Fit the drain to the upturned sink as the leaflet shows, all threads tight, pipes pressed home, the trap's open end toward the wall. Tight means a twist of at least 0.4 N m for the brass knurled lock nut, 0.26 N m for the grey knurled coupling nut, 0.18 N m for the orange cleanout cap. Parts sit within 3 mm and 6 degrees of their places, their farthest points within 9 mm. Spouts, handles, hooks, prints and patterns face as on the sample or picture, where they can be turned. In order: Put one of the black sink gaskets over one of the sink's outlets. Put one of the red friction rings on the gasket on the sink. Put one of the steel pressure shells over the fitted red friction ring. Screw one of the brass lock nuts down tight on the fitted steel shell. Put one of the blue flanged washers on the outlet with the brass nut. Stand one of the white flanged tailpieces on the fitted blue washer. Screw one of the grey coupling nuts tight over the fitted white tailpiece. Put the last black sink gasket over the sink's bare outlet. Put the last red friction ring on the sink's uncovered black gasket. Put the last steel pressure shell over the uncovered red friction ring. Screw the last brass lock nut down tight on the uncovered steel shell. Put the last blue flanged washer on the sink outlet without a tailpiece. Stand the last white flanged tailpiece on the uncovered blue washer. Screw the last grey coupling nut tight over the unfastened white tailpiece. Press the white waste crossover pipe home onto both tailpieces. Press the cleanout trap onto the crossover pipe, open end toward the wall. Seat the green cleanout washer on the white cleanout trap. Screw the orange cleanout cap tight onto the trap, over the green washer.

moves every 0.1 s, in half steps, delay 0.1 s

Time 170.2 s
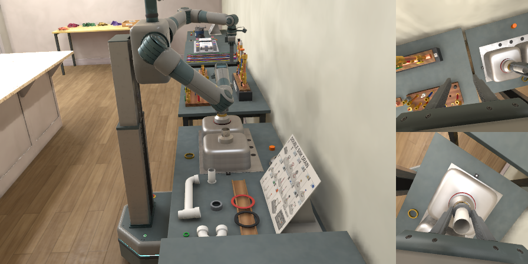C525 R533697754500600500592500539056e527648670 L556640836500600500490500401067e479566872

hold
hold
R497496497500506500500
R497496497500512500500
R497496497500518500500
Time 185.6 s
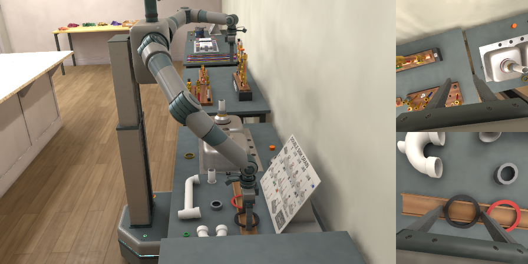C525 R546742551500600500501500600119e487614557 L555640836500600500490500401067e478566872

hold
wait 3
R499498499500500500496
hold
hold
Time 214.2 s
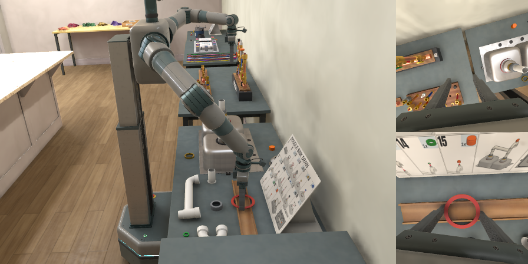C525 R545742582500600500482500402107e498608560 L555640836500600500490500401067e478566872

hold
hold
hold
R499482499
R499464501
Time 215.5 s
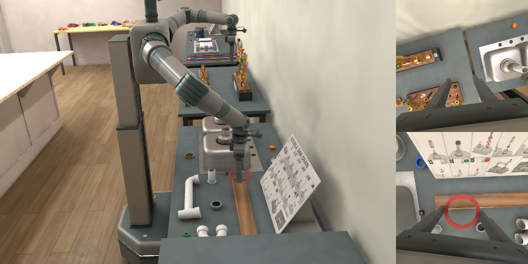C525 R544715601500600500482500402107e494596555 L555640836500600500490500401067e478566872

R482428628e553494528
R482434631e562500535
R483438632
R482442634
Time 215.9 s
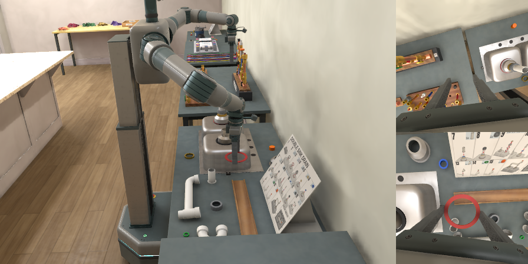C525 R541703622501600499481499402107e501594558 L555640836500600500490500401067e479566872

R482444634
R482448637501502501500
R482454637
R481458639e599512596
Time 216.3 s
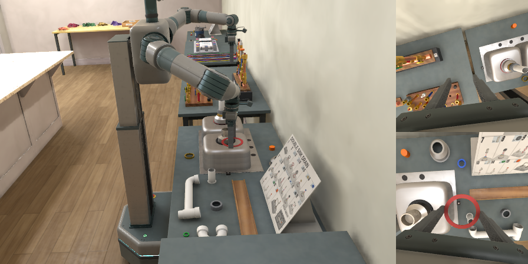C525 R538694645500600499480499402107e514596567 L556640836500600500490500401067e478566872

R480464641e600512609
R480468641
R480482641
R482496634
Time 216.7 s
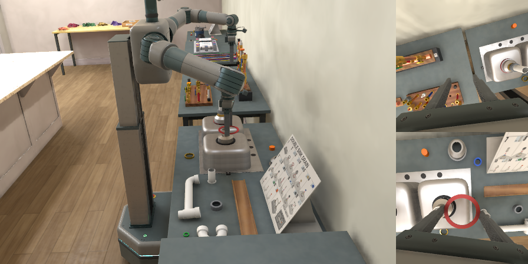C525 R536688668500600499480499402107e531598584 L556640836500600500490500401067e478566872

R484522604
R489544570
R493564537501502499500
R495570513
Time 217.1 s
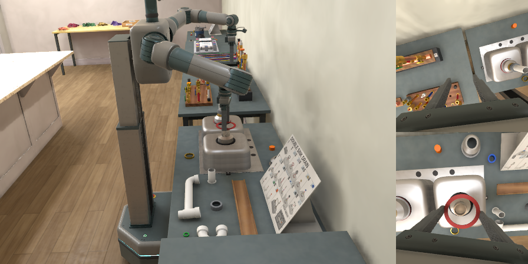C525 R534692685500600499480499402107e541604602 L556640836500600500490500401067e478566872

R496566501
R499556499
R499536499
hold
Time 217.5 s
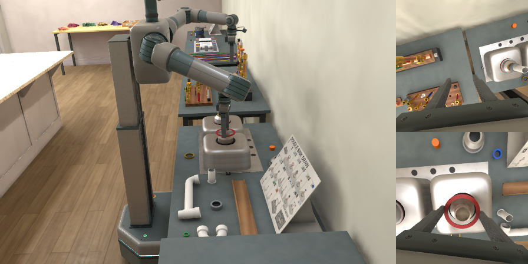C525 R533703686500600499479499402107e540612605 L555640836500600500490500401067e478566872

hold
R497500497
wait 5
R497504497
R499508496
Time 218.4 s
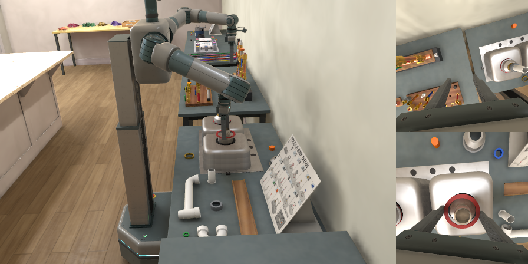C525 R533704686500600500479500402107e539613605 L555640836500600500490500401067e478566872

R497514494e500502500
R499518496
R499522499
R499524499
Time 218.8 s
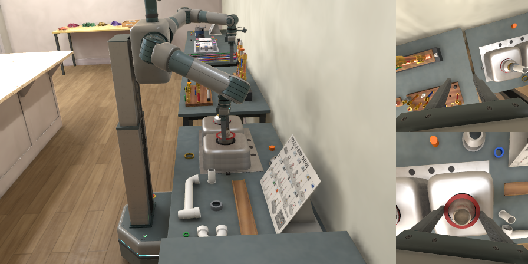C525 R533707685500600500479500402107e539614605 L555640836500600500490500401067e478566872

R499526499
R497524497
R496518498
R497508500500500500511
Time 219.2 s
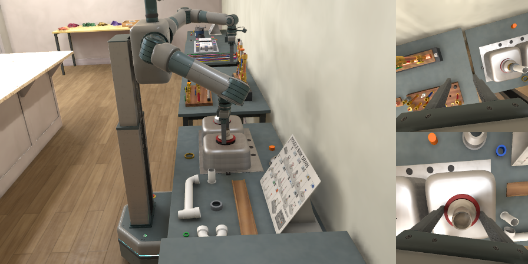C525 R533711686500600500479500402107e538616605 L556640836500600500490500401067e478566872

hold
hold
R499498499
hold
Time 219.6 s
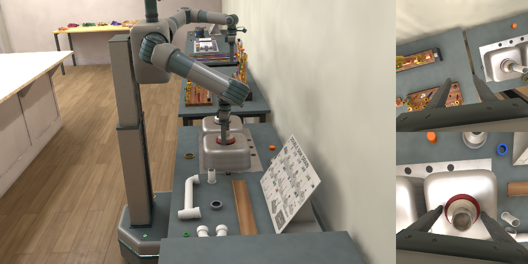C525 R533712686500600499479499402118e538617606 L555640836500600500490500401067e478566872

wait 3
R499484499
R499464499
R499428499
R500402497500500500491
R513396493
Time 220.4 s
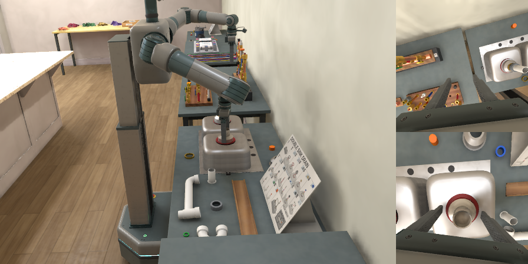C525 R533707686500600500479500402118e539614605 L556640836500600500490500401067e478566872

R530408489
R564438481
R597468473500498500500
R620496468e502466487
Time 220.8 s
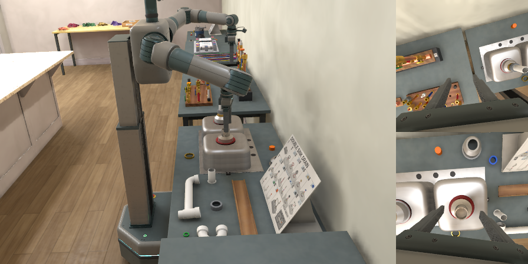C525 R538692685500600500479500402109e541604602 L555640836500600500490500401067e478566872

R629514466e502478493
R630528464
R627536464500498500500
R626544466
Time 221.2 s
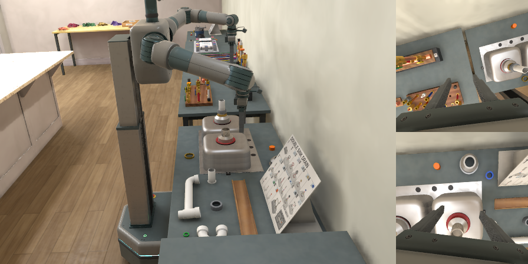C525 R559693679500600500480499402109e541600600 L556640836500600500490500401067e478566872

R623550466
R622556467
R619560467
R616568469
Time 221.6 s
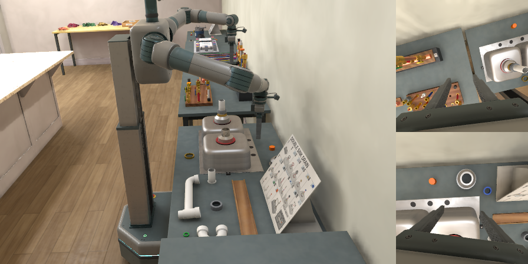C525 R579701674499600499481499402109e542603604 L555640836500600500490500401067e478566872

R609576471500498497500
R596588474
R577594478
R550584484
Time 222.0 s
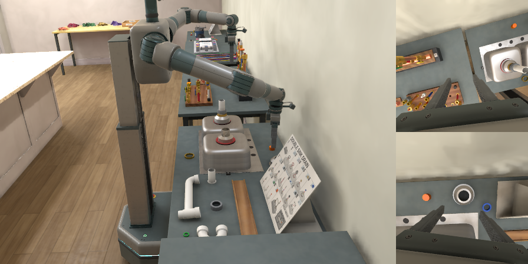C525 R598713669499600500482500402109e544610614 L556640836500600500490500401067e478566872

R524566491
R507540496
hold
hold
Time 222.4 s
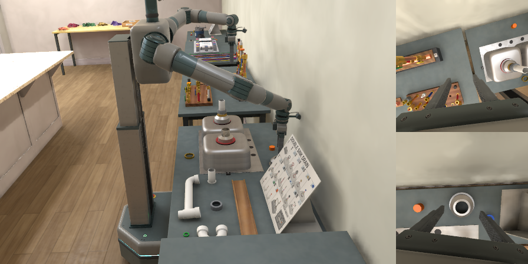C525 R605725667499600500482500402109e544618623 L556640836500600500490500401067e478566872

hold
hold
hold
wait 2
R497514500
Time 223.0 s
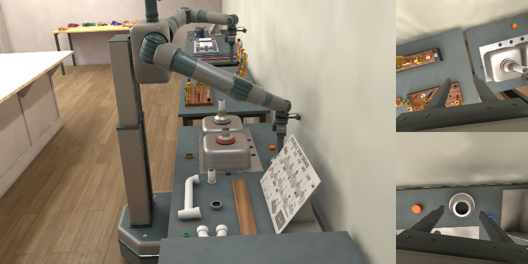C525 R605726668500600500482499402109e544618623 L556640836500600500490500401067e478566872

R496534498
R494560500
R496576498
R497572500
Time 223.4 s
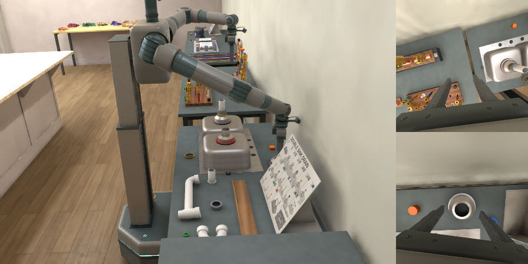C525 R605733668500600500482500402109e543621626 L555640836500600500490500401067e478566872

R499558499
R499532499
hold
hold
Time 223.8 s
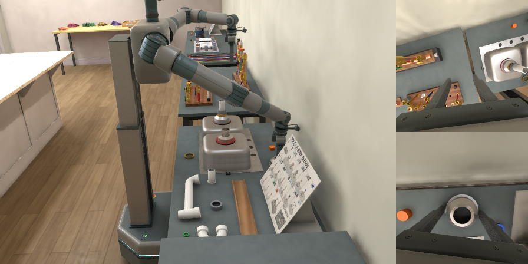C525 R605742668499600500482500402109e542628633 L556640836500600500490500401067e478566872

hold
R497500500500500500460
R497498500500500500460
R497498500500500500460
R497498497500500500490
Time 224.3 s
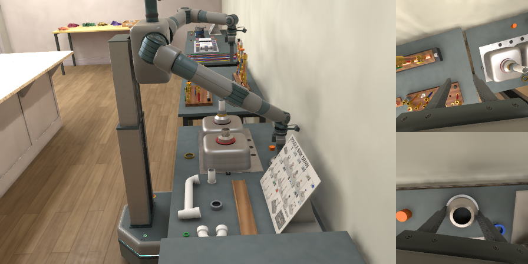C525 R605742668500600500482499402089e541629634 L555640836500600500490500401067e478566872

R497498497500500500490
R497498497500500500490
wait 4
R496482498
R496462498
R493426501
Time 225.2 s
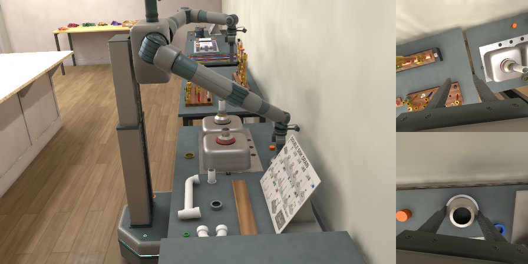C525 R605742668500600499482499402089e541629633 L556640836500600500490500401067e478566872

R484396504
R466376504
R447368511
R427372515
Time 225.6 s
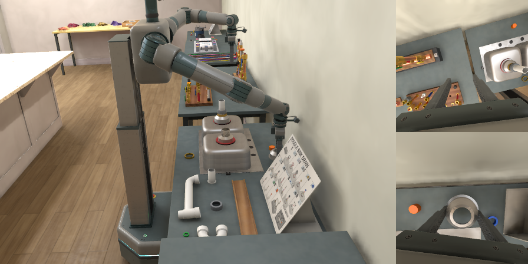C525 R603728668500600499482499402089e544619622 L556640836500600500490500401067e478566872

R411380519501502501500e499424428
R400390521
R390398525
R381408528
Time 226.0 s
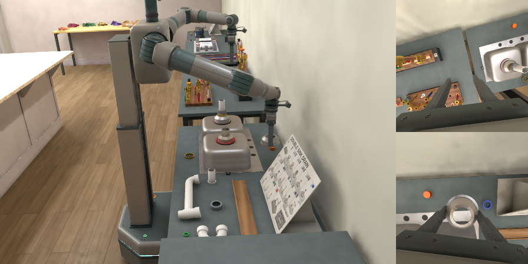C525 R590708671501600499481500402089e543606608 L555640836500600500490500401067e478566872

R377416529
R371426529
R368432531
R366442531
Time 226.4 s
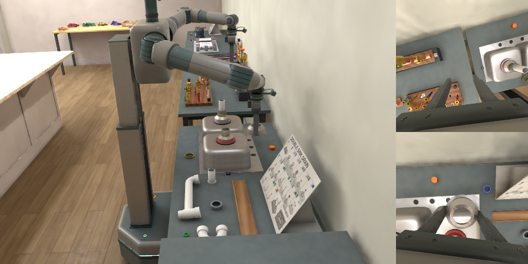C525 R571694676501600500481500402089e542599601 L555640836500600500490500401067e478565872

R361452532500502503500e504488502
R359468532
R361488532
R387518525
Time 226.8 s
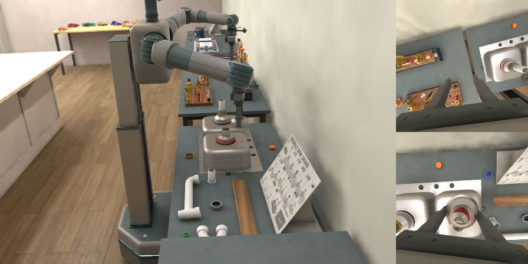C525 R549685682501600500480500402089e542596600 L555640836500600500490500401067e478566872

R420546519
R456564508
R479572503
R492568500
